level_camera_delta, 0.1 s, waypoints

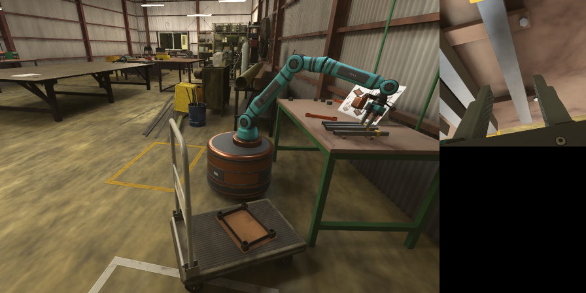R 858 408 1272, -34 94 0, -1 0 -100, 47. Base. Camera 1214, 0 40 91, 100 -1 0

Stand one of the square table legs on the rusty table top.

R500540500500500500500 B500500500
